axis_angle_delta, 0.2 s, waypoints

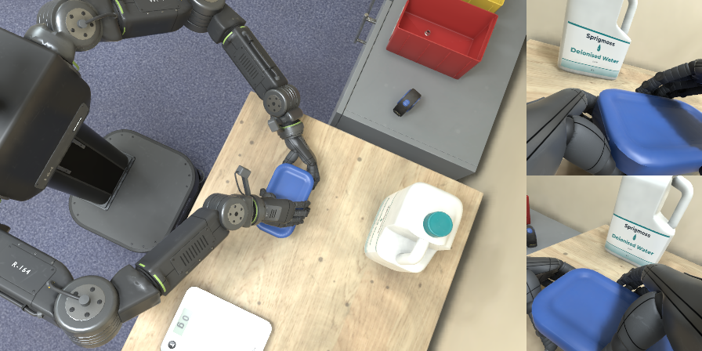R 586 115 67, 0 42 -91, 99 12 6, 81, tips 13 -14 101, 18 94 101, 3 93 103, -10 91 101, -24 92 83. L 590 163 32, 4 -87 -49, -100 -5 0, 73, tips 12 8 104, 18 -79 105, 4 -77 106, -10 -72 102, -22 -72 92. Camera 594 -37 1042, -8 18 -98, 91 42 1

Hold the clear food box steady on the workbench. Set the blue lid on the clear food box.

right position: 0.0 -0.1 -0.5; rotation: -1.00 -0.08 -0.01 4.0; gripper: 8.0; thumb: -0.1 1.2 0.3; index: 0.0 -1.0 0.3; middle: 0.1 -0.3 0.0; ring: 0.0 -0.3 0.1; little: 0.0 -0.1 0.1
left position: 0.0 0.0 0.0; rotation: -0.71 0.30 -0.63 0.1; gripper: 5.8; thumb: 0.0 -1.8 0.3; index: 0.0 1.4 0.1; middle: 0.0 0.5 0.0; ring: 0.0 0.0 0.0; little: 0.0 -0.1 -0.1
